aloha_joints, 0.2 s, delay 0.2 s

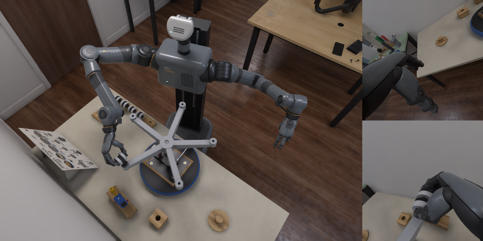R joints 91 78 -96 116 48 -28 123, 663 -107 422, 21 68 -70, 95 -31 -1, 38, tips 17 20 123, 26 74 124, 6 74 124, -15 73 121. L joints -38 39 67 122 80 -90 -22, 241 607 325, -1 1 -100, -100 0 1, 96, tips 17 11 122, 29 -103 124, 6 -105 125, -13 -41 67. Torso joints 612. Base. Camera 1021 329 1516, -50 -18 -84, -33 94 -1
[-0.663, 0.681, 1.161, 2.137, 1.404, -1.568, -0.391, 1.00, 0.017, 0.011, 0.122, 0.029, -0.103, 0.124, 0.006, -0.105, 0.125, -0.013, -0.041, 0.067, 1.594, 1.366, -1.679, 2.017, 0.830, -0.494, 2.150, 0.40, 0.017, 0.020, 0.123, 0.026, 0.074, 0.124, 0.006, 0.074, 0.124, -0.015, 0.073, 0.121, 0.612, 0.000, 0.000, 0.000]

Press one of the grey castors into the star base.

[-0.663, 0.680, 1.160, 2.137, 1.403, -1.567, -0.391, 1.00, 0.017, 0.012, 0.122, 0.029, -0.105, 0.124, 0.006, -0.105, 0.125, -0.013, -0.040, 0.067, 1.600, 1.366, -1.681, 2.015, 0.839, -0.491, 2.140, 0.46, 0.017, 0.016, 0.123, 0.026, 0.078, 0.125, 0.006, 0.078, 0.124, -0.015, 0.077, 0.121, 0.612, 0.000, 0.000, 0.000]
